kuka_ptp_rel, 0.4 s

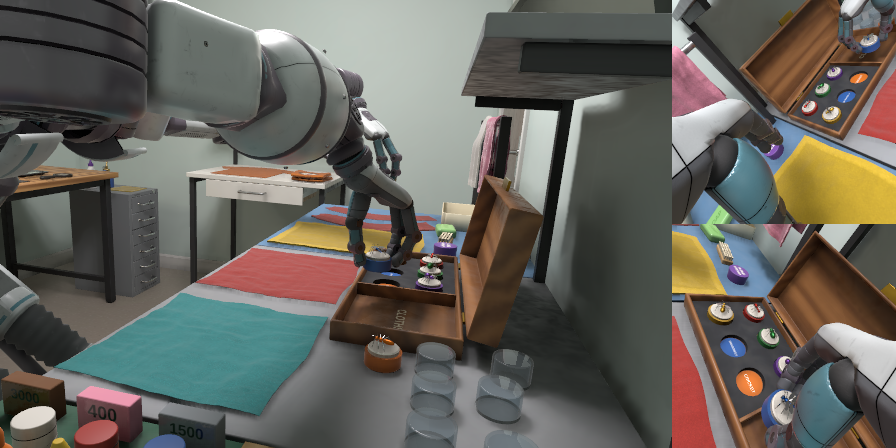R joints 134 47 -101 121 63 -60 57, 698 -52 871, 0 0 -100, 89 46 0, 42, tips 21 24 153, 30 87 155, 5 87 154. L joints 103 77 -52 112 95 -70 -6, 679 376 967, 0 0 -100, -77 64 0, 119, tips 22 14 152, 30 -130 154, 6 -130 154. Torso joints 291. Camera 648 -844 1096, -3 98 -22, 100 5 6

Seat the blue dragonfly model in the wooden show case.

R: PTP_REL {A1 -1.14, A2 -8.48, A3 1.14, A4 -5.52, A5 0.29, A6 -0.94, A7 1.29}
R: GRIP(27.8)
L: PTP_REL {A1 -0.15, A2 0.00, A3 -0.08, A4 -0.04, A5 -0.04, A6 0.14, A7 -0.06}
SET_torso({t1 1.3})
